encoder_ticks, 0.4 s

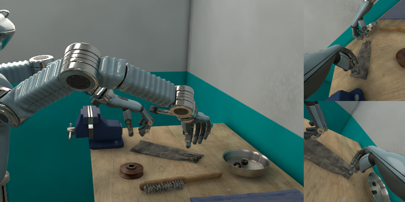R joints 32 124 -62 80 5 39 103, 453 -603 75, 0 0 -100, 99 13 0, 22, tips 16 70 128, 25 108 127, 6 109 128, -11 109 123, -28 112 106. L joints 117 -6 -73 75 -127 67 -109, 412 -407 76, 1 0 -100, -72 69 -1, 21, tips 16 -70 129, 25 -108 127, 6 -108 127, -11 -109 123, -28 -112 106. Torso joints 286. Camera -475 -1027 500, 81 51 -27, 54 -84 3
2407,3463,1347,2958,2110,2496,3222,22,16,70,128,25,108,127,6,109,128,-11,109,123,-28,112,106,3376,1980,1222,2898,604,2807,812,21,16,-70,129,25,-108,127,6,-108,127,-11,-109,123,-28,-112,106,286

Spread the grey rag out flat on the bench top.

2403,3508,1353,3095,2119,2415,3219,25,17,70,126,25,111,127,6,110,128,-11,112,123,-28,114,106,3376,1981,1222,2898,604,2807,812,21,16,-70,129,25,-108,127,6,-108,127,-11,-109,123,-28,-112,106,286
